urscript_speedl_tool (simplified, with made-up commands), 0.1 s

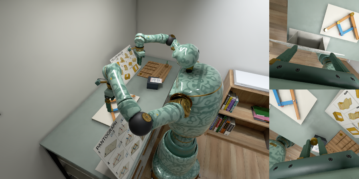R 44 631 1148, 0 100 0, -41 0 91, 24. L -106 592 610, 0 100 0, 43 0 90, 110. Base. Camera 937, 0 63 78, 100 -1 0

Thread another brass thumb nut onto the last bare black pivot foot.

right: speedl(in_tool([0.184, -0.040, 0.161, -0.01, -0.03, -1.95]), a=5)
right: rq_move(255)
left: speedl(in_tool([0.000, 0.000, 0.000, 0.00, 0.00, 0.00]), a=5)
left: rq_move(0)
set_base([0.000, 0.000, 0.00])
